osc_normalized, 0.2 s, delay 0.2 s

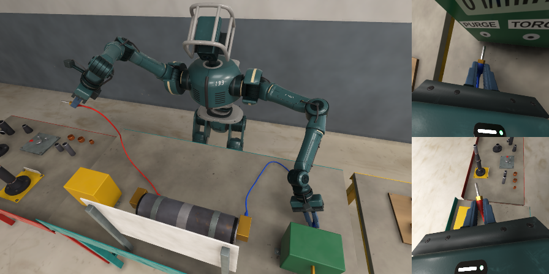R 532 -394 468, 24 -72 -65, -95 -33 1, 14. L 553 565 46, 43 47 -77, 5 -86 -50, 14. Base. Camera 989 319 918, -65 -27 -71, -31 95 -7

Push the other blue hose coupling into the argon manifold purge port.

[-0.050, -0.067, 0.148, -0.029, -0.019, 0.214, 1.00, 0.000, 0.000, 0.000, 0.000, 0.000, 0.000, 1.00, 0.000, 0.000, 0.000]
